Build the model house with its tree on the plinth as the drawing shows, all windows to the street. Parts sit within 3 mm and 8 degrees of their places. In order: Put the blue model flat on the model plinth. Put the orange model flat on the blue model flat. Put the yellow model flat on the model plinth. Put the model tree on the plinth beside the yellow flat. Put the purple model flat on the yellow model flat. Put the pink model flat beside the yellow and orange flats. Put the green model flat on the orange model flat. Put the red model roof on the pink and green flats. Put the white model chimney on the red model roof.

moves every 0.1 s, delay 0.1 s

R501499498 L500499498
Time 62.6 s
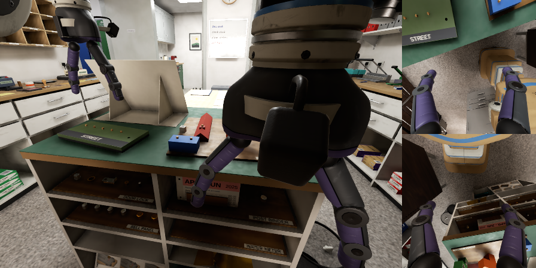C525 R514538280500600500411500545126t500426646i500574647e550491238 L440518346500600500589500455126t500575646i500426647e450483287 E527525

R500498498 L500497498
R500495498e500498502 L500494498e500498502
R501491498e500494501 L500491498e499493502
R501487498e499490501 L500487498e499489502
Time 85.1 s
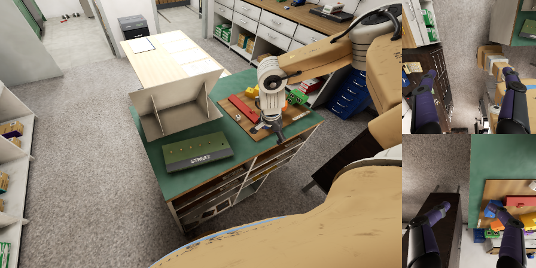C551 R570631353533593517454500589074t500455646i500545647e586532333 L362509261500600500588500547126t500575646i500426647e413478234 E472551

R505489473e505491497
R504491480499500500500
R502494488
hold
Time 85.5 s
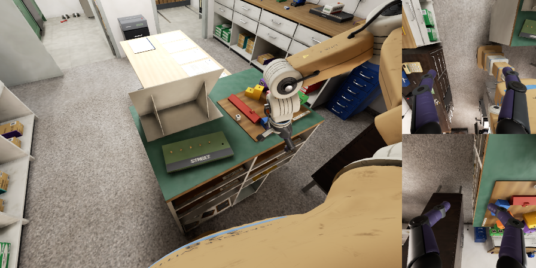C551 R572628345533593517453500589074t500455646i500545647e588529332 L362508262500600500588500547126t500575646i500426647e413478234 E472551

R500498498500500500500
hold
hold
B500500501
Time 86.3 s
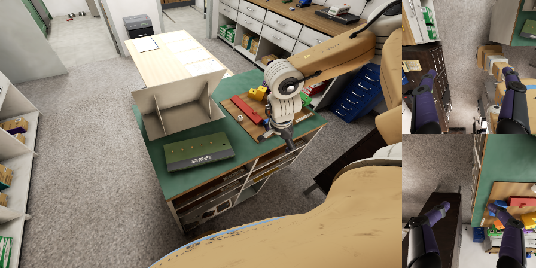C551 R572627345533593517453500589074t500455646i500545647e590529332 L362509261500600500588500547126t500575646i500426647e414478234 E472551

B488469552
B487463561
B485458568
B484455574
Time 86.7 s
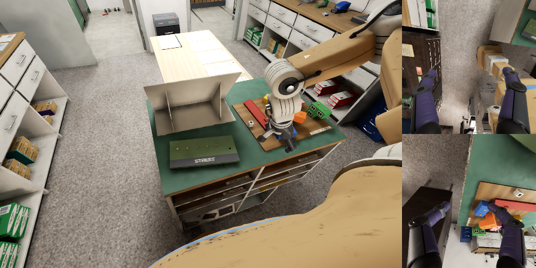C551 R572627345533593517453500589074t500455646i500545647e589529332 L362508262500600500588500547126t500575646i500426647e413478234 E472551

B484453577
B484454576
B484454575
B485456571
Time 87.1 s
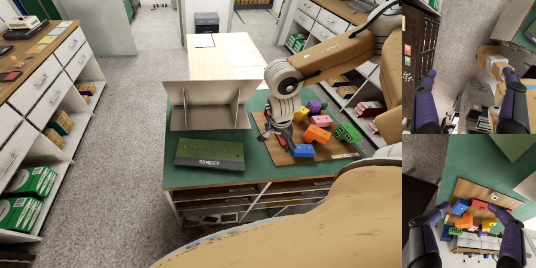C551 R571627345533593517453500589074t500455646i500545647e588529332 L361508262500600500588500547126t500575646i500426647e412478234 E472551

R500499499 B486461564
B487466557
B489472547
B492478536
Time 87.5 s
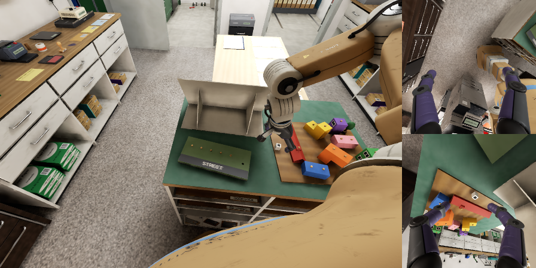C551 R571628345533593517453500589074t500455646i500545647e587529332 L361508262500600500588500547126t500575646i500426647e412478234 E472551

B495486522
B498494510
hold
hold
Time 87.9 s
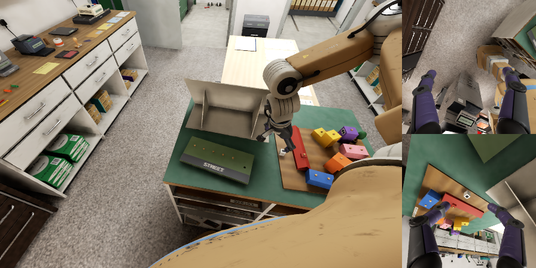C551 R571628345533593517453500589074t500455646i500545647e587529332 L361509262500600500588500547126t500575646i500426647e412478234 E472551

hold
hold
hold
hold
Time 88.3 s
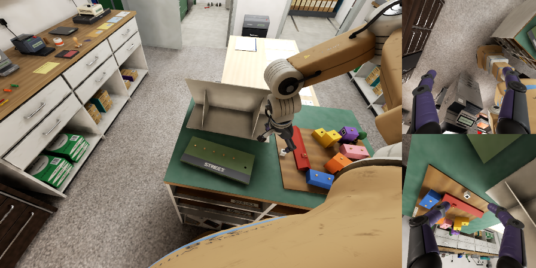C551 R572628345533593517454500589074t500455646i500545647e588529332 L362508262500600500588500547126t500575646i500426647e413478234 E472551

hold
hold
hold
E499500
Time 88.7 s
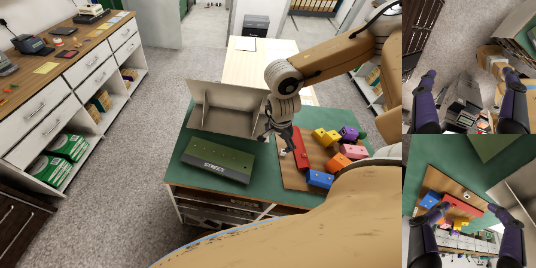C551 R572628345533593517453500589074t500455646i500545647e589529332 L362508262500600500588500547126t500575646i500426647e413478234 E472551

E484499
E456496
E425493
E408492
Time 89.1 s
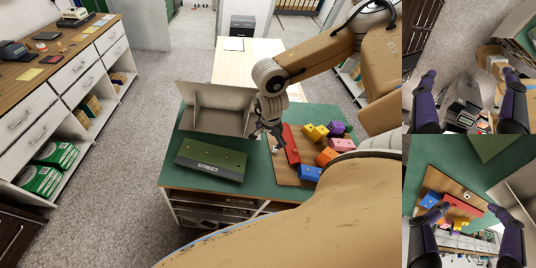C551 R554628354530593522441500581074t500455646i500545647e573529344 L359509241500600500580500560126t500575646i500426647e413478221 E463550

E411492
E436495
hold
hold
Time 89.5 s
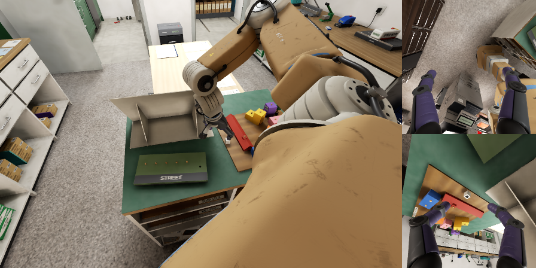C549 R513628365522593530419500559074t500455646i500545647e534530361 L362509197500600500558500582126t500575646i500426647e420478195 E445549

hold
hold
hold
hold
R498496501498504501500
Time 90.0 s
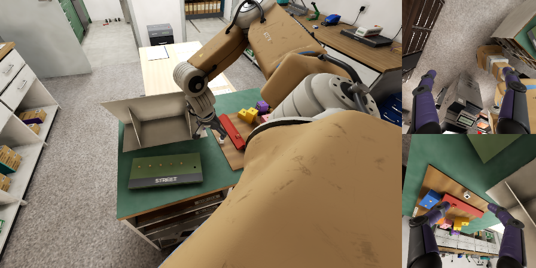C549 R511628365521593530418500557074t500455646i500545647e532530361 L363509195500600500557500582126t500575646i500426647e421478194 E444549

R495494503496509502500
R497493505495513502500
R501494507494516502500
R509497507495518502500
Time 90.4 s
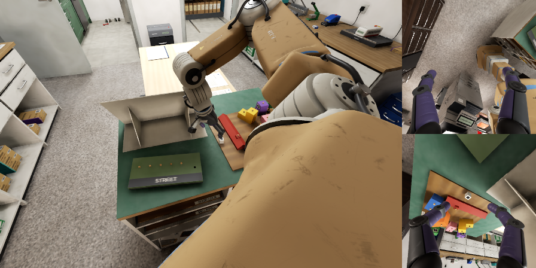C549 R510626367523595519430503571074t500455646i500545647e536529361 L363509195500600500557500583126t500575646i500426647e421478194 E444549

R517501506497518501500
R529507503498518500500
R539512500499518499500
R545516497501517498500
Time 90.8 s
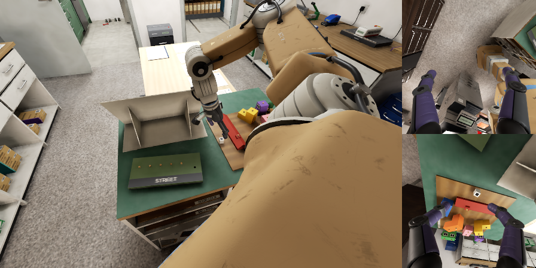C549 R521630369526596509452505587074t500455646i500545647e546532361 L363509195500600500557500583126t500575646i500426647e421478193 E444549

R548519495502515497500
R548519494503513497500
R548518493503511497500e534518491 Le498502501
R549517492503510497500e535516488
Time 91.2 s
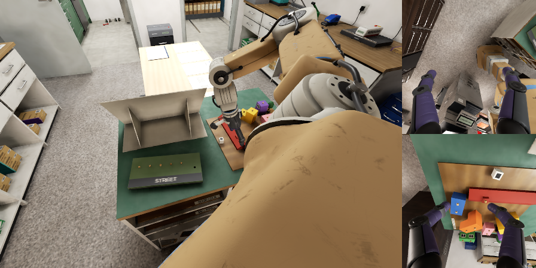C549 R542639367532595506470504595074t500455646i500545647e560539358 L363509195500600500557500583126t500575646i500426647e421479193 E444549

R549516492504510497500e532511486
R541513493504508498500
R534510494503506498500
R519504496502503498500
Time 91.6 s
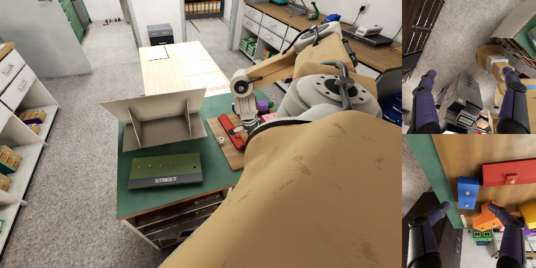C549 R560645364536593506483501598074t500455646i500545647e572543353 L363509195500600500556500583126t500575646i500426647e420479193 E444549

R507500498501501499500
hold
hold
hold
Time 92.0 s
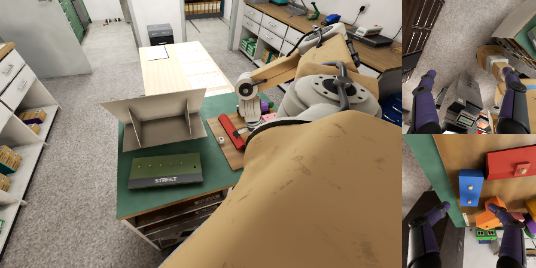C549 R562645364537593506484500599074t500455646i500545647e573543352 L363509195500600500557500583126t500575646i500426647e420479193 E444549

R502507500500501500500t500505500i500495500
R502515501500502500500
R501518500t500505500i500495500
R500517499t500501500i500498500e490507503
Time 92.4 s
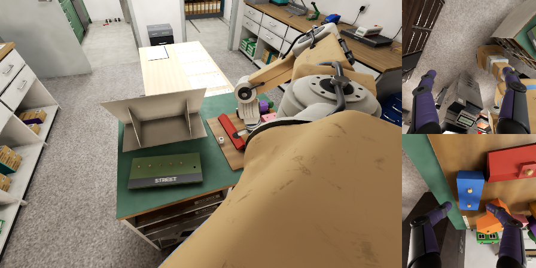C549 R562651365537593505485500599065t500459646i500541647e568544354 L363509195500600500557500582126t500575646i500426647e420479193 E444549

R500518498t500508499i500489498e491510503
R500516498t500501500i500499500e490510503
R500509499t500508499i500488498e493506502
Rt500498501i500503501e499502500
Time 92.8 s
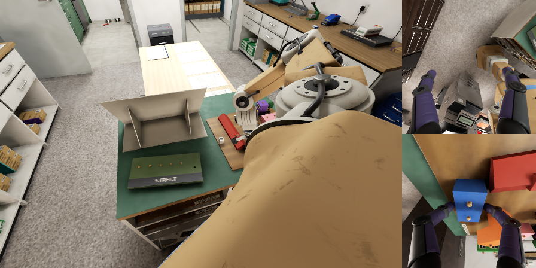C549 R562658365538593505485500599054t500464645i500534646e565548356 L363509195500600500557500583126t500575646i500426647e420479193 E444549

R500499499
Ri500506501
hold
hold
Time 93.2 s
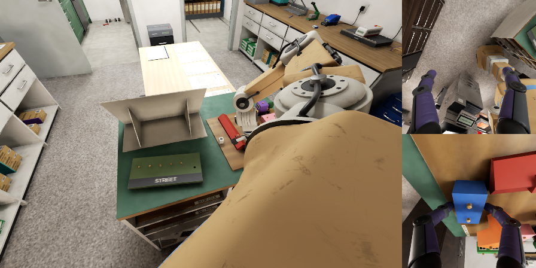C549 R562659365537593505485500599059t500462646i500537647e565548355 L363509195500600500557500582126t500575646i500426647e420479193 E444549

Rt500505500i500495500
hold
Rt500505500i500495500
Rt500506500i500495500
Rt500506500i500495500
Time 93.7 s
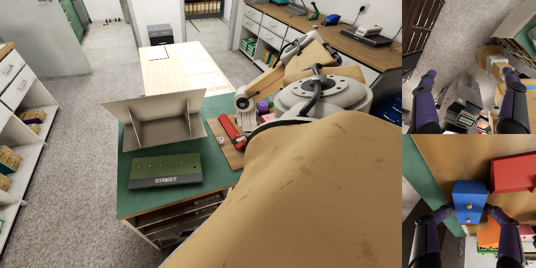C549 R562659365537593505485500599047t500468646i500532647e565548355 L363509195500600500557500582126t500575646i500426647e420479193 E444549

Rt500502500i500495500
Rt500504499i500493499
Rt500511497i500484496
Rt500517494i500476492
Rt500518495i500475492
R500497498t500518495i500474492
